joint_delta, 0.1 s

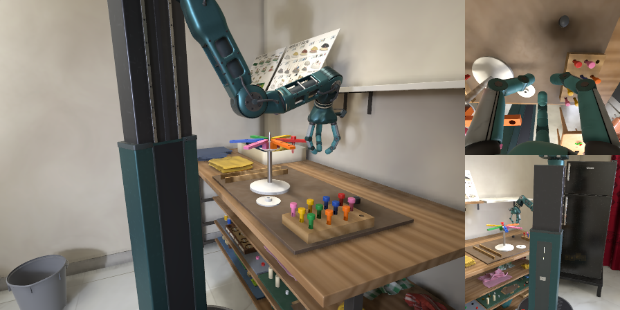R joints -58 20 90 37 -91 120, 254 404 209, -1 0 -100, 57 -82 0, 31, tips 0 -24 152, 21 12 152, -21 12 152. Torso joints 839. Base. Camera 649 -476 401, -66 72 -21, 74 67 -3

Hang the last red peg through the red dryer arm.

R558497449510517428499t500500500i500500500m500500499 B500500500
